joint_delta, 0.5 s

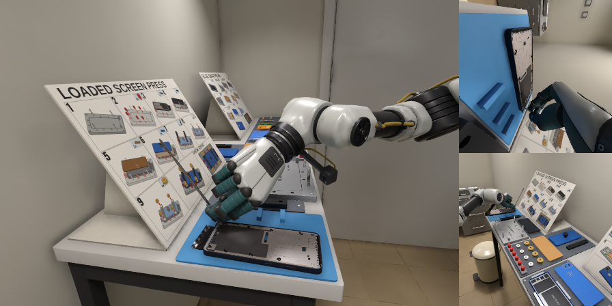R joints 12 53 91 49 -35 -62, 570 -560 32, 57 -57 -59, 71 71 0, 0, tips 15 40 123, 23 51 125, 7 52 124, -10 43 56, -22 42 51. Torso joints 273. Base. Camera 731 -255 240, -51 -80 -31, -83 55 -6

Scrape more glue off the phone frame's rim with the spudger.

R512517472626502374500t504513495i498493497m499493496r500499500l500500500
